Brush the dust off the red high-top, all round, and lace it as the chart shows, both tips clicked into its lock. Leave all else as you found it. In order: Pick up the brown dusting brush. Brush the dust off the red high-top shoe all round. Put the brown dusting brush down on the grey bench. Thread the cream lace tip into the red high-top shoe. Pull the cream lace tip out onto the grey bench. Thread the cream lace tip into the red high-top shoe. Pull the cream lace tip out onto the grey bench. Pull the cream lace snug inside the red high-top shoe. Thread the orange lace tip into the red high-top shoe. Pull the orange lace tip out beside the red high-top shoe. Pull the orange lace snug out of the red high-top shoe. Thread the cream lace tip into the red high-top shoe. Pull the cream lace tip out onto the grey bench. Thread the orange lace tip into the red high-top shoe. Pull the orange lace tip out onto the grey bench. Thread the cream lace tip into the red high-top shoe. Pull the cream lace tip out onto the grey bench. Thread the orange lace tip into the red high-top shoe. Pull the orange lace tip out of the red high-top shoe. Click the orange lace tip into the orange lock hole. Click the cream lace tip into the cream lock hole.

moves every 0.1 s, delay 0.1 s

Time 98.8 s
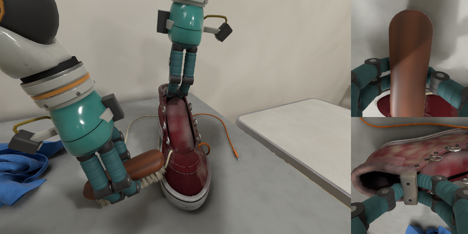C530 R501526330485598511515514402012t500486645i512514646m488515646e581473300 L482549295526596508473500596027t500522645i512478646m488478645e410450268 E488530

hold
hold
L501500501
L499500506500502500500
L497499515500504500500
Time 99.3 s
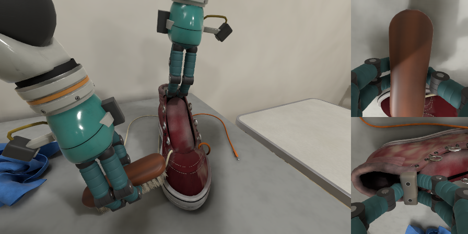C530 R501526330485598511516514402012t500486645i512514646m488515646e581473300 L482549293526596508471500596027t500522645i512478646m488478645e410450268 E488530

L495499523500506500500
L495499526500507500500
L496500526500506499500
L497500526500505498500
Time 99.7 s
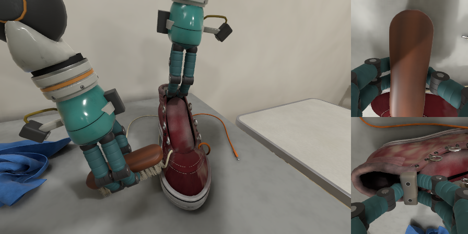C530 R501526330485598511516514402012t500486645i512514646m488515646e581473300 L481549299526596506477500597027t500522645i512478646m488478645e409452268 E488530

L498499527501504497500
L498500527501502497500
L498500526501501496500
L499499527501500495500
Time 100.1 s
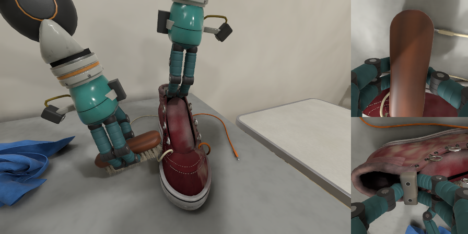C530 R501526330485598511516514402012t500486645i512514646m488515646e581473300 L479548309530595504484500599027t500522645i512478646m488478645e409458269 E488530

L500499527501500496500
L499499527501499497500
L499499528501499498500
L498499527
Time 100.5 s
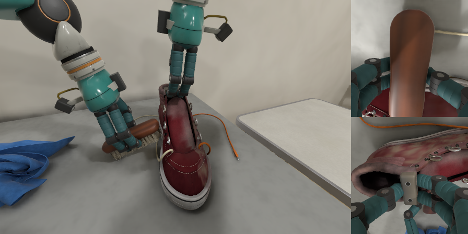C530 R501526330485598511516514402012t500486645i512514646m488515646e581473300 L478548321535593505485501599027t500522645i512478646m488478645e410464269 E488530

L496500526501500499500
L496500526
L497500527
L497500526
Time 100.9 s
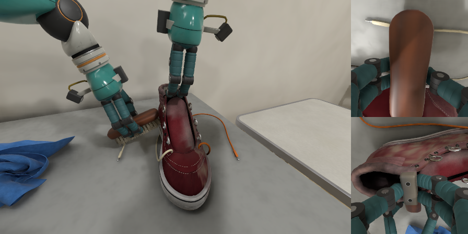C530 R501526330485598511516514402012t500486645i512514646m488515646e581473300 L476548332537593505485500599027t500522645i512478646m488478645e414469271 E488530

L497500526500501500500
L496499529501501500500
L497499530501501500500t500472487i500527489m500530489
L498499531502500500500m500534487
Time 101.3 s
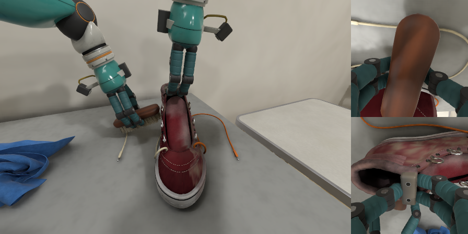C530 R501526331485598512514514402012t500485645i512514646m488513645e581472300 L475548342537593503489501599028t500520644i512477646m488472646e424474275 E488530

L499498521502498500500
Ri500476489m500478488 L498498503
L499500486500497500500t500472486m500531488
L501500480500497500500
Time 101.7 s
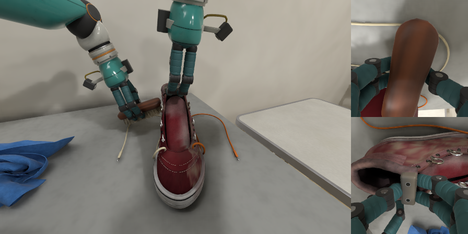C530 R501526330485598512514514402012t500485645i512514645m488512645e581472300 L475548349537593504490500600027t500521645i512478646m488474646e432477276 E488530

L503500479500497500500
L504499480500497500500
hold
L501499504499501500500
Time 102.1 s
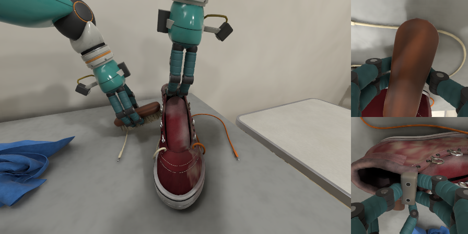C530 R501526330485598512514514402012t500485645i512514646m488513645e581472300 L475548340536593506485499599027t500522645i512479646m488475646e420473273 E488530

L500500516499503500500
L500500520500503500500
L500500520500503500500
L500500521501503500500
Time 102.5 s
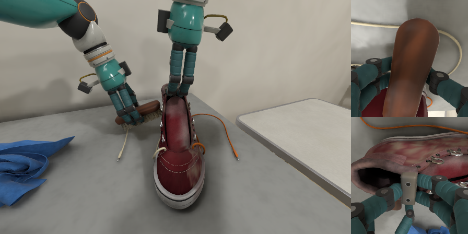C530 R501526330485598512514514402012t500485645i512514646m488513645e581472300 L475548344537593505487500599027t500522645i512479646m488475646e426475275 E488530

L501494516
L501484507500500499500
L501476500t500470485i500524490m500529488
L500475497500500499500
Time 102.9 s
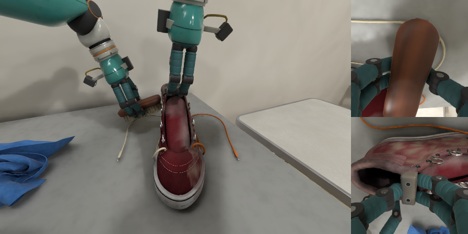C530 R501526330485598512514514402012t500485645i512514646m488513645e581472300 L475545350537593504490500599027t500522645i512479646m488475646e436477277 E488530

L500478495
L500481492500499499500
L500488486
L501495479500498499500
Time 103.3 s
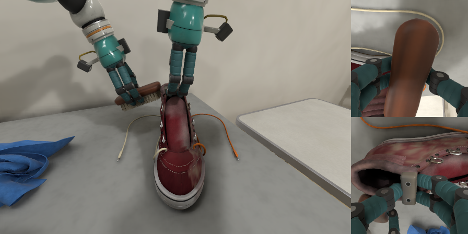C530 R501526330484598512514514402012t500485645i512514646m488513645e581473300 L475536348538592504489500599027t500522645i512479646m488476646e428471276 E488530

L503498475500497499500
L504500474t500469485m500525489
L504501475499499500500
L505501475
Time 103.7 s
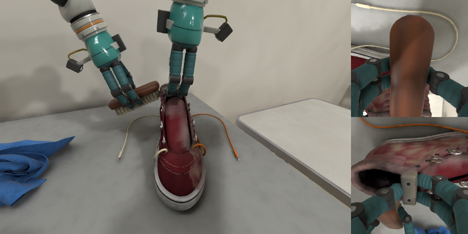C530 R501526330484598512515514402012t500485645i512515646m488513645e581473300 L476534339538592507485499599027t500522645i512478646m488478646e416468272 E488530

L505500475
L504500475
L502500480
hold
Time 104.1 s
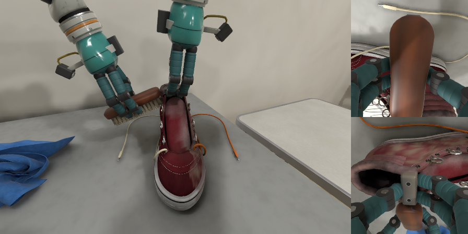C530 R501526330484598512515514402012t500485645i512515646m488513645e581473300 L477534328538592506484500599027t500522645i512478646m488478646e408466268 E488530

L501500497
hold
hold
L501500504
